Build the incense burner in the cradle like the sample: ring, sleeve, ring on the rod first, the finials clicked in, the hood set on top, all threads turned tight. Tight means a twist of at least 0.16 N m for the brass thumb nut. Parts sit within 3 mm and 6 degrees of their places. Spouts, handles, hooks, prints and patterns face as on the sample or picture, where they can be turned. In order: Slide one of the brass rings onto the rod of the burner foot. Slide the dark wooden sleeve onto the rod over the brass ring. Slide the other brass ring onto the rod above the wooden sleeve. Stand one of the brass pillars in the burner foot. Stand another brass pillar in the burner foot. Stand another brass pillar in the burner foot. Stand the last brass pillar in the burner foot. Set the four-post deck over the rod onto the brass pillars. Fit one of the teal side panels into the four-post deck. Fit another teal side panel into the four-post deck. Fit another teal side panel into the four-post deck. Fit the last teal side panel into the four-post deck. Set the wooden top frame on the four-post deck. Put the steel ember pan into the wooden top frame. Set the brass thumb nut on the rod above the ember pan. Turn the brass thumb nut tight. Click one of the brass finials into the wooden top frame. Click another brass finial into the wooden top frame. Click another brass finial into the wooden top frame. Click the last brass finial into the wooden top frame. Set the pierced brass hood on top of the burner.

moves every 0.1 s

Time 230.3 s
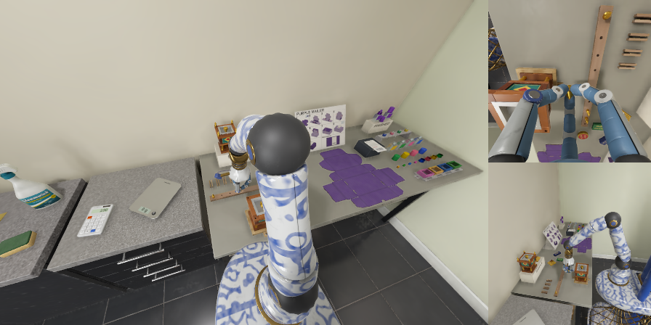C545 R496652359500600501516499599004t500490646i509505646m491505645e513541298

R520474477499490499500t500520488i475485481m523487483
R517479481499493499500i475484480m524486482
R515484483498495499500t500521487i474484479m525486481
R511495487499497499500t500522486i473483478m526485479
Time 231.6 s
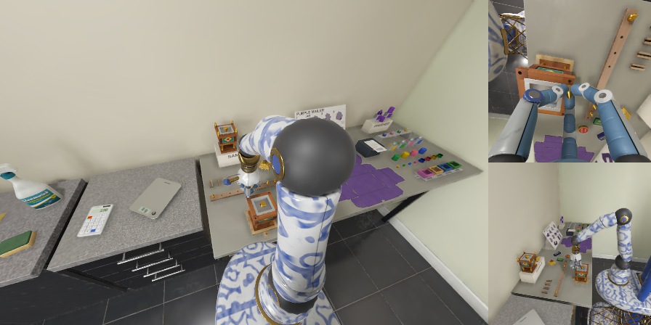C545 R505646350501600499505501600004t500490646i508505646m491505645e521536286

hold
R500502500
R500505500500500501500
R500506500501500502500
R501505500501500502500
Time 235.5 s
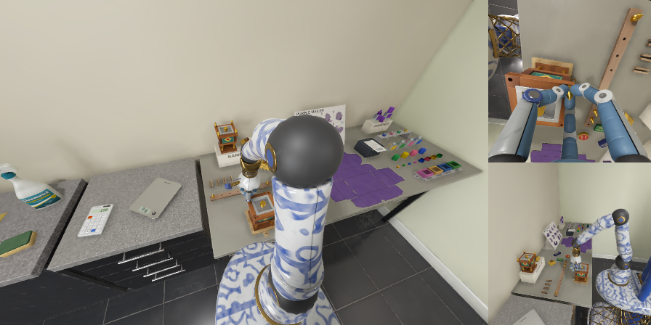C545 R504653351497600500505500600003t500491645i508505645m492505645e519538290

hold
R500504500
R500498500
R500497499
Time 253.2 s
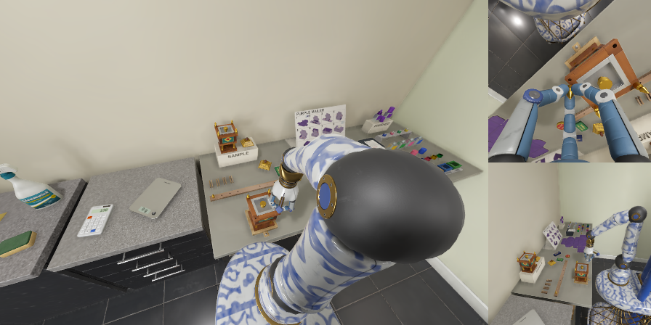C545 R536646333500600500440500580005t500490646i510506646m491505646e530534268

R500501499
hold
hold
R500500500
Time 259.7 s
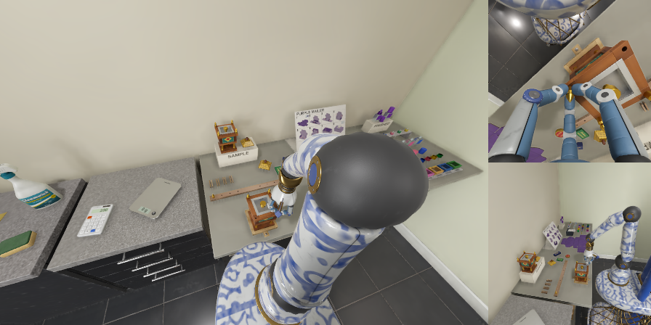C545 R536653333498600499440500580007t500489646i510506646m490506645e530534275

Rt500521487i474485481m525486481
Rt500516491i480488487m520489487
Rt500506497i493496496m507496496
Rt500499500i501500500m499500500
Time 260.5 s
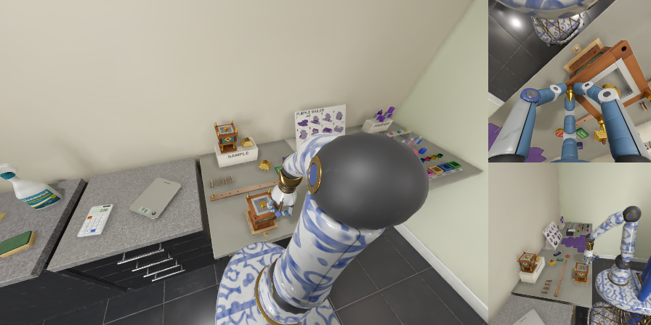C545 R536653333498600499440499580013t500486646i513508646m488507646e530534275

hold
Rt500497500i502501500m499501500
Ri501501501m499501501
Ri501500501
Ri501500501
Rm499500501
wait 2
R500495500500500499500t500500501
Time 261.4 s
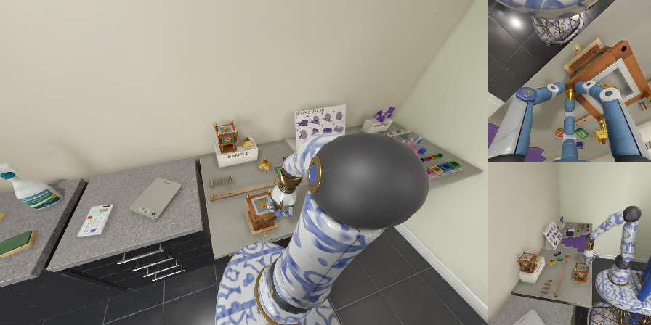C545 R536653333498600499440500580019t500482646i515509647m484509647e530534275

R500491500
R499489500501500498500
R499490500
hold
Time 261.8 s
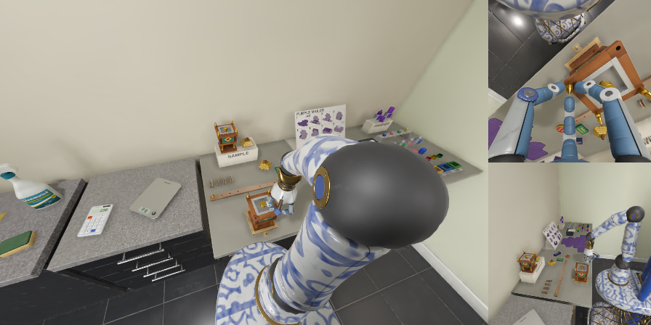C545 R536649333500600500440500580019t500482647i515509647m484509647e530534271

R501498500
hold
Rt500506500i496498500m505498500
hold
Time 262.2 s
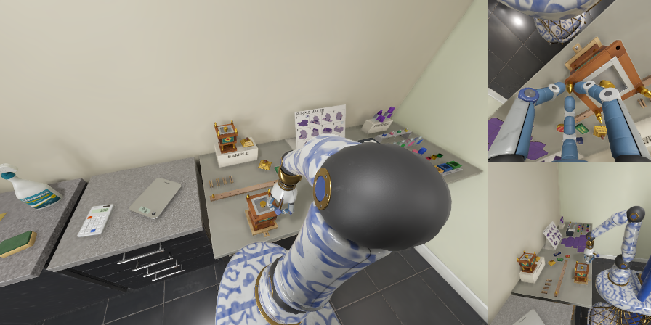C545 R536649333500600500440500580016t500485647i514508647m486508647e530534271

Rt500506500i496498500m505497500
Rt500506500i495497500m505497500
Rt500506500m505497500
Rt500506500i495497500m505497500
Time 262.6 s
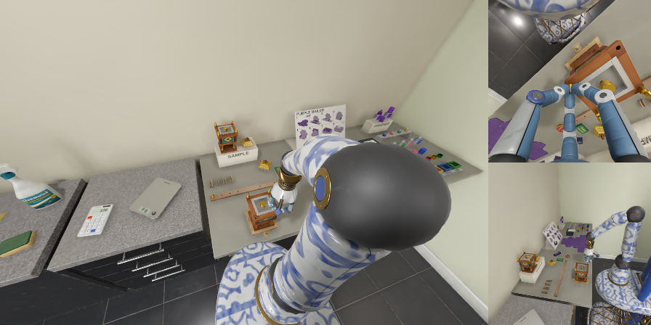C545 R536649333500600500440500580004t500492647i510506647m491505647e530534271

Rt500501499i495497499m501499499
Rt500506496i493496496m508495495
Rt500516490i482489487m520489486
Rt500520488i478488483m524487482
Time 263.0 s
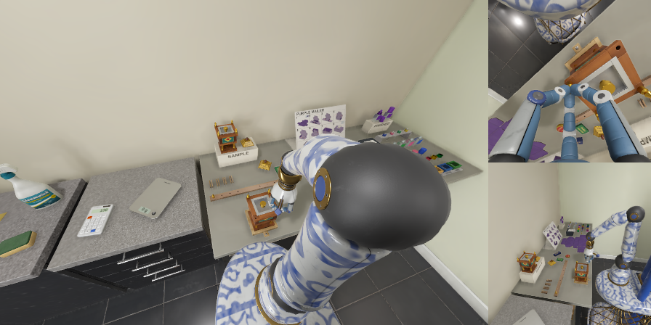C545 R536649333500600500440500580000t500494646i507504646m492504647e530534271

Rt500518489m523487483
hold
hold
R500502501
R499505501
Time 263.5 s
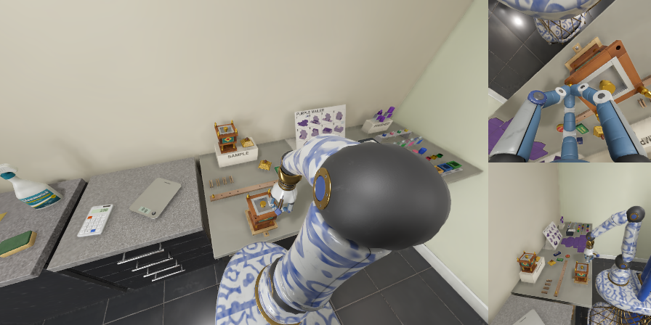C545 R536649333500600500440500580000t500494646i507504646m493504646e530534271

R499507501t500518489i478488483m523487482
R500509500t500520487i475486480m526485479
R500510500t500522485i473485477m528484476
R500511500t500523484i472484476m529483475
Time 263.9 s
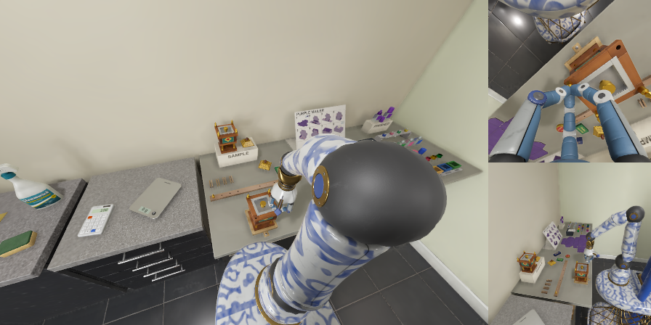C545 R536649334500600500440500580000t500495646i507504646m493504646e530534272

hold
R500511500
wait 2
R500513500
R500514500
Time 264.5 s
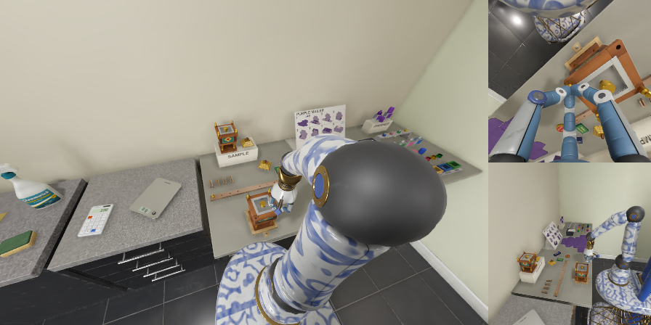C545 R536649334500600501440499580000t500495645i508504645m493504646e530534272

R500514500
hold
hold
R500505500
R500497500
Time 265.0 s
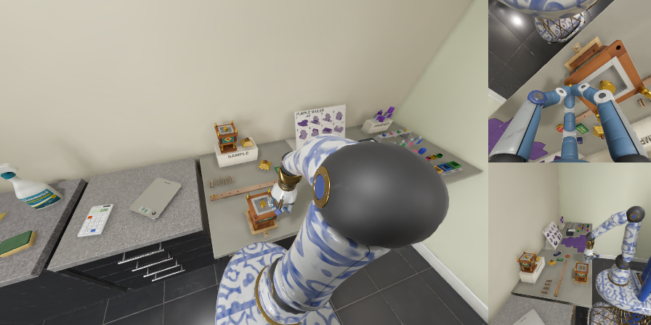C545 R536649333500600500440500580000t500495645i508504646m493504646e530534271

R500497500
R499498500
hold
hold
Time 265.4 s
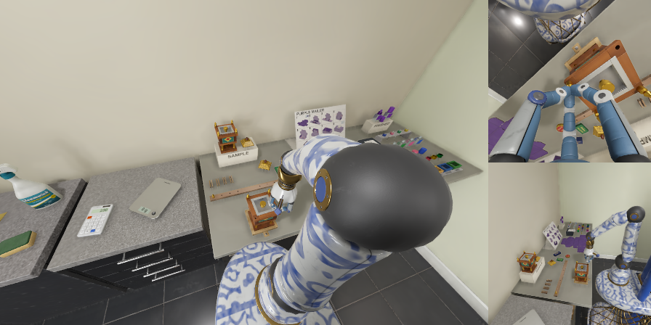C545 R536648333500600500440500580000t500495645i507504645m493504646e530534270

R501500499
R501501499
R501501499
hold
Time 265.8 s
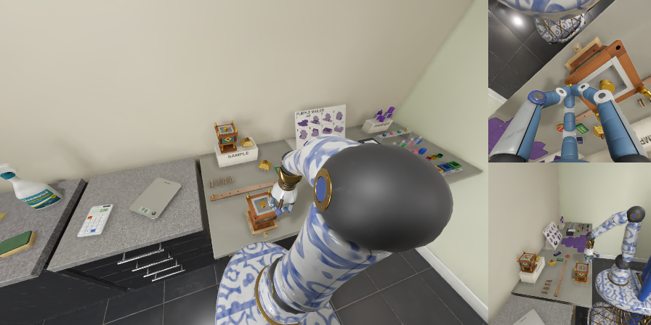C545 R536649333500600500440500580000t500495645i507504645m493504646e530534270

hold
R501501498503500502500
R502502496506500504500
R502502497505500504500
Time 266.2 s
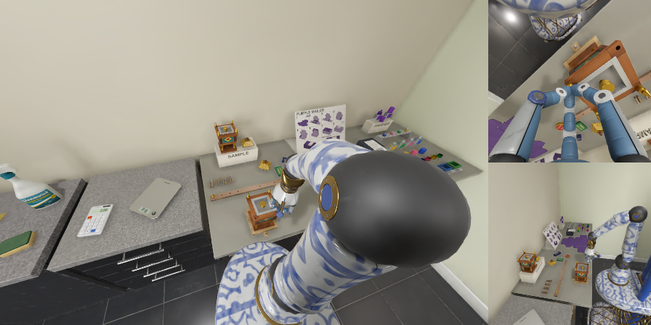C545 R536649333496600506440493580000t500495645i507504645m493504646e530534268

R501501499
R500501499500500500500
hold
hold
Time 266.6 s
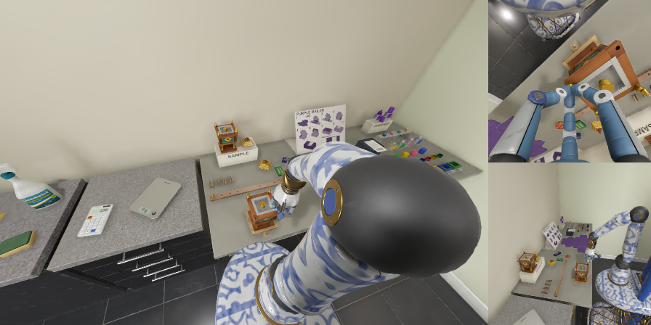C545 R537649332496600507440492580000t500496645i507504645m493504646e531534266

hold
R500503500
R500506500
R500508500
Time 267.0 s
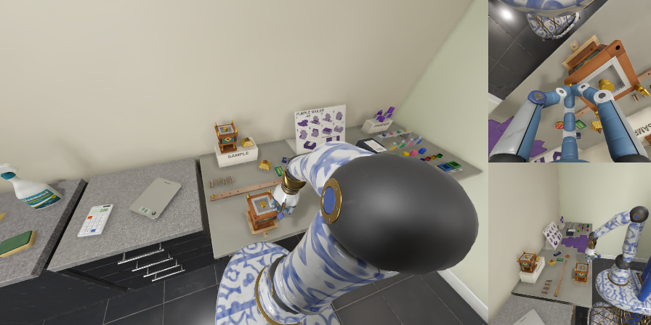C545 R537649333496600507440492580000t500495645i507504645m493504646e531534267

R500510499
R500511499
R500512499
R500512499
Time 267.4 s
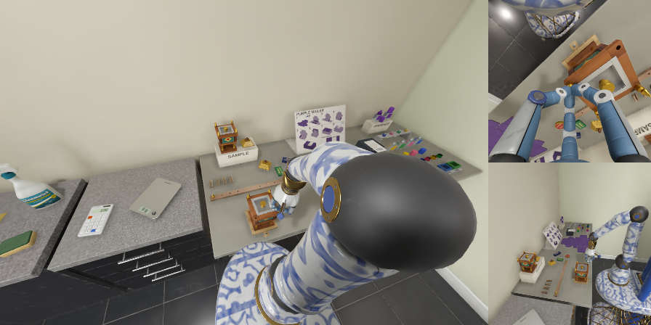C545 R537649333496600508440491580000t500495645i508504645m493504646e531534267

hold
hold
R500504499
R500497499
R500496500
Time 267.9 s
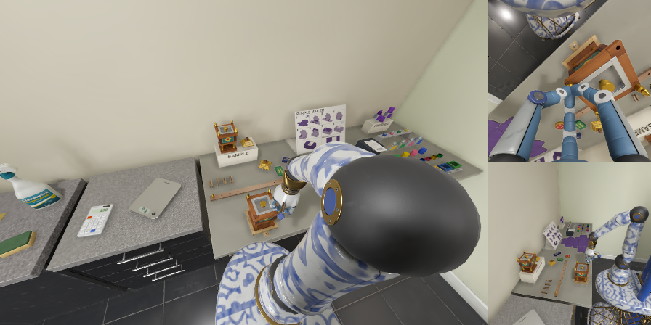C545 R537649332495600507440492580000t500496645i507504646m493504646e531534266

hold
hold
Rt500517489i477487483m523487482
R500499499t500506497i492495495m508495495
Rt500499500i501500500m499500500
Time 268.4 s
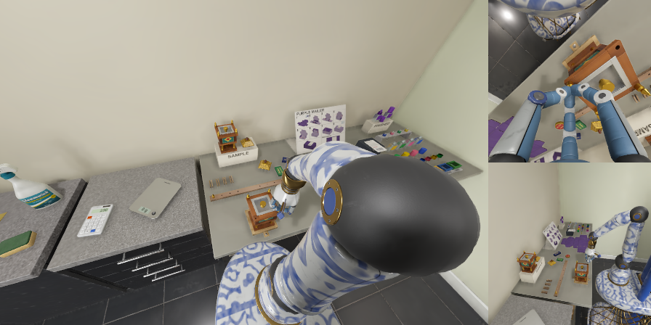C545 R536649332496600506440492580000t500495645i508504646m493504646e531534266

Rt500499500i501501500m499501500
R500499500t500498500i502501500m499501500
Rt500498499m499501499
R500498500
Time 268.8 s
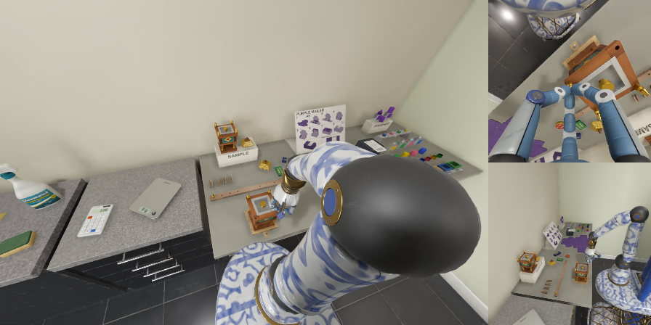C545 R537648332496600506440492580003t500493645i510506646m490506647e531534266

R500490500t500492500i506504500m494503500
R498480500t500488501i508505500m492505500
R488475505t500489502
R477477512t500493501
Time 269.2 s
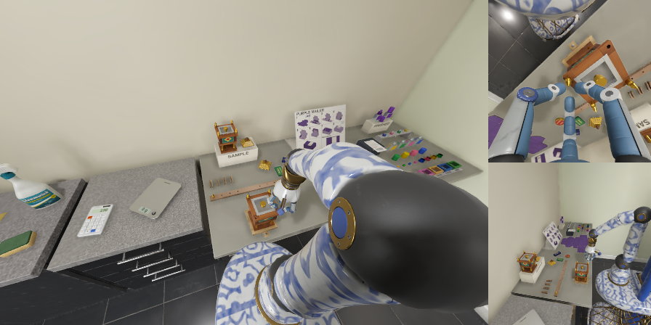C545 R534641333496600507440492580020t500482646i516509646m484509646e531534261

R467487518m498501501
R462496520499501500500t500498500
R458503521
R455507523500501500500
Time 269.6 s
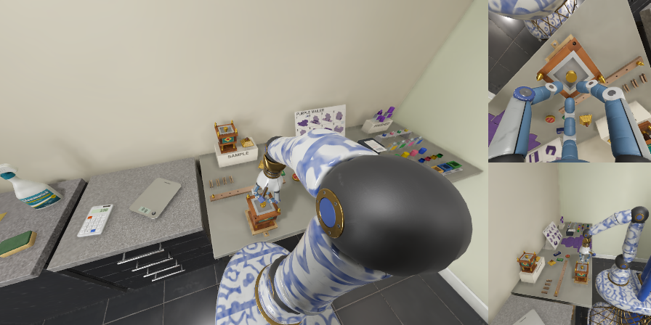C545 R519638341497600505441494580025t500479646i518511646m482511647e529534268

R451509525499501500500
R449509526499502500500
R447509527499502500500
R447509527499502500500
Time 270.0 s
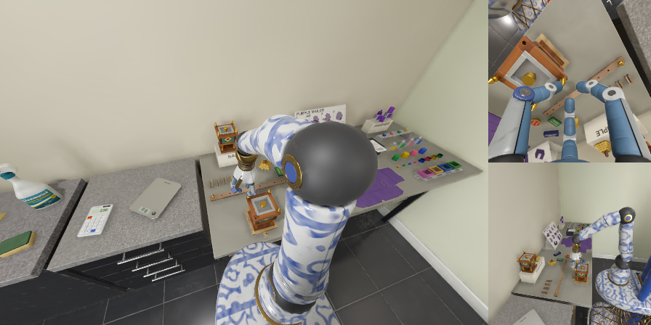C545 R498642351498600503442496582025t500479646i518511646m482510647e523536284

R447511527499502500500
R448514527499502500500
R449519526499502500500
R452525524499502500500
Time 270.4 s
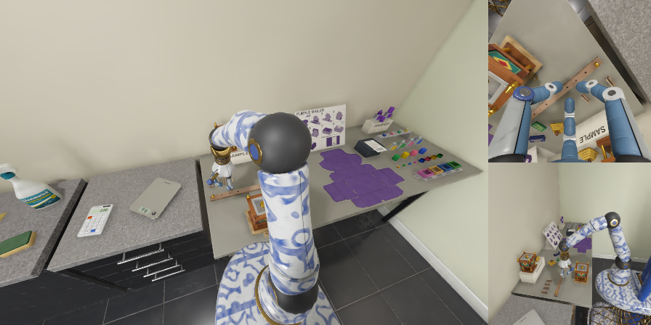C545 R477648362499600501445499583025t500479646i518511646m482510647e512543301

R457533522500502500500
R463541520500502500500
R473547514
R484548509
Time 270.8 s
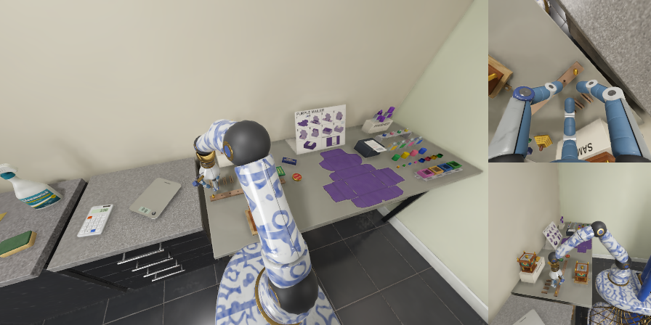C545 R461664369500600499447501585025t500479646i518511646m482510647e500555315

R493538505
R498524502
R501513500
R501506500
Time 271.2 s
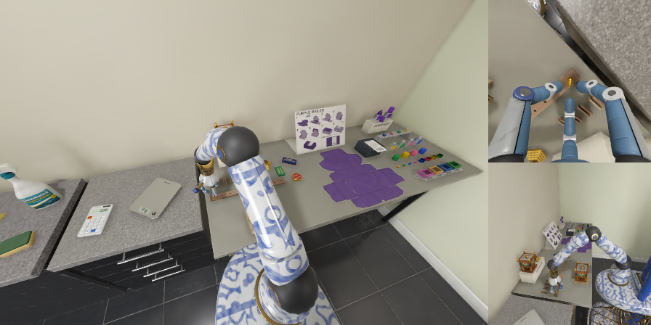C545 R459675370500600500447500585025t500479646i518511646m482510647e497561320

hold
hold
hold
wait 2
R500508500
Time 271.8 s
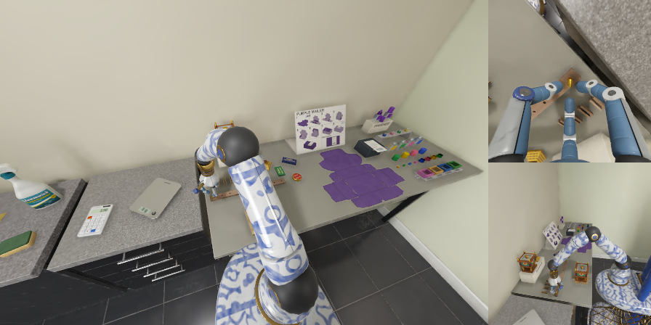C545 R459676371500600500447500585025t500479646i518511646m482510647e497561320

R500517501t500502500i499499500m503498499
R500520501t500504500i497498500m505497499
R500517501m505497500
R500510500t500504500i497498500m504498500
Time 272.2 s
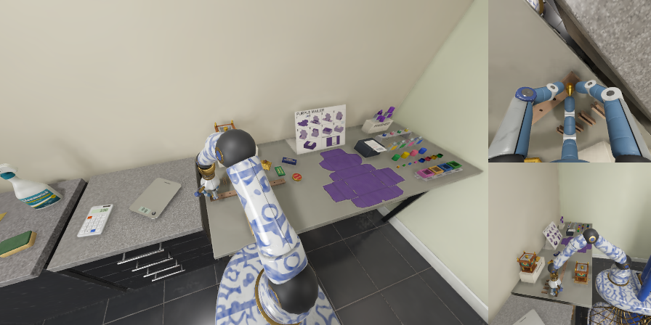C545 R459683371500600500447500585019t500482646i516509646m486508646e495565323

Rt500504500i497498500m504498500
Rt500504500i497498500m504497500
Rt500504500i496498500m504497500
Rt500504500i496498500m504497500
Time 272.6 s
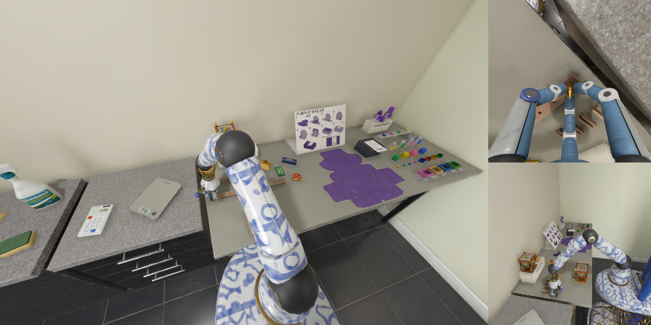C545 R459684371500600500447500585011t500486646i513507646m490506647e495565323

Rt500501500i496498500m501500500
Rt500505497i494496496m508495495
Rt500516491i481489487m521488485
Rt500517491i480489486m522487485
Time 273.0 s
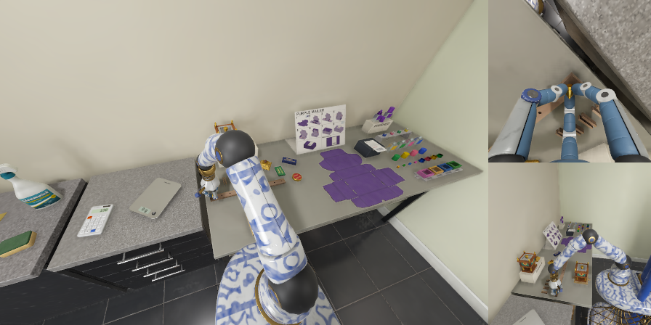C545 R459684371500600500447500585005t500489646i510506646m492505646e495565323

Rt500513493i485491490m517490489
Rt500513493i484491490m517490489
Ri483490489m518489488
Rt500514492i482490488m519489487
R500498500t500515492i481489487m520488486
R500489500500501499500t500516491i480489486m520488485
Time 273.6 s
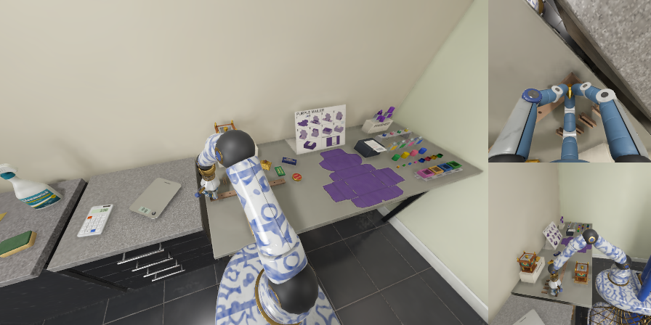C545 R459683371500600500447500585005t500489646i510506646m492505646e495565323

R502477498500502499500t500517490i479488485m521487484
R508463492500505500500m522487483
R517454486500509500500t500518489i478487484m523486482
R526453478500516500500t500519489i477487483m524486481
